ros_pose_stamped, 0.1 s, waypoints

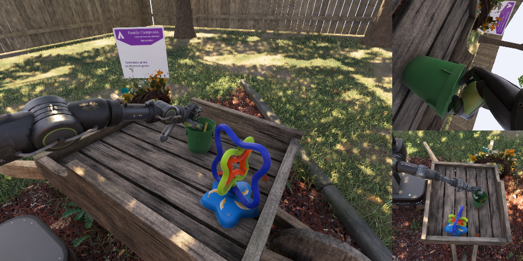R 761 -318 501, 54 -63 -55, 72 69 -9, 19, tips 18 27 98, 20 74 98, 6 50 71, -12 46 63, -26 44 58. Camera 171 -689 939, 69 46 -56, 54 -84 -3
pose: {position: {x: 0.7605, y: -0.3175, z: 0.5014}, orientation: {x: 0.327, y: 0.819, z: -0.219, w: 0.418}}
gripper: {position: 0.0190}
thumb: {thumb_x: 0.0185, thumb_y: 0.0266, thumb_z: 0.0976}
index: {index_x: 0.0201, index_y: 0.0737, index_z: 0.0980}
middle: {middle_x: 0.0063, middle_y: 0.0499, middle_z: 0.0705}
ring: {ring_x: -0.0122, ring_y: 0.0461, ring_z: 0.0635}
little: {little_x: -0.0263, little_y: 0.0442, little_z: 0.0577}

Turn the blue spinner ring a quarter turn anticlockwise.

pose: {position: {x: 0.7555, y: -0.3247, z: 0.5378}, orientation: {x: 0.332, y: 0.815, z: -0.218, w: 0.422}}
gripper: {position: 0.0205}
thumb: {thumb_x: 0.0184, thumb_y: 0.0257, thumb_z: 0.0978}
index: {index_x: 0.0201, index_y: 0.0738, index_z: 0.0980}
middle: {middle_x: 0.0063, middle_y: 0.0499, middle_z: 0.0706}
ring: {ring_x: -0.0122, ring_y: 0.0461, ring_z: 0.0636}
little: {little_x: -0.0262, little_y: 0.0443, little_z: 0.0574}
